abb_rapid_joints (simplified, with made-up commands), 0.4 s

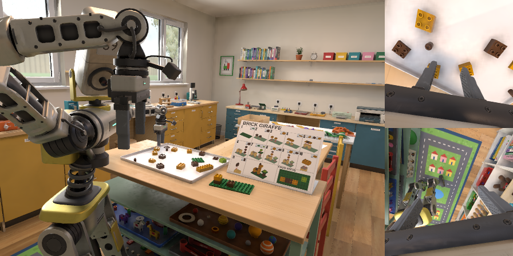R joints 18 134 4 107 139 -99 15, 279 -373 383, 0 0 -100, 0 -100 0, 110. L joints 111 118 -106 79 -100 91 -50, 157 683 70, 0 0 -100, -23 -97 0, 48. Torso joints 453. Base. Camera 423 -883 514, -4 98 -21, 100 5 4
T_ROB_R: MoveAbsJ [18.4,134.4,4.3,106.9,138.7,-99.0,15.1], v10, fine, tool0;
T_ROB_R: g_MoveTo 110.0;
T_ROB_L: MoveAbsJ [111.3,117.8,-106.1,79.4,-99.9,91.0,-50.2], v10, fine, tool0;
T_ROB_L: g_MoveTo 47.6;
Set_torso [452.8];
Set_base [0.0,0.0,0.0];

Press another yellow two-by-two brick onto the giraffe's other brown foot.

T_ROB_R: MoveAbsJ [18.3,134.5,4.4,106.7,138.7,-99.1,15.1], v10, fine, tool0;
T_ROB_L: MoveAbsJ [111.3,116.2,-107.9,67.1,-99.2,87.7,-59.8], v150, fine, tool0;
Set_torso [451.7];
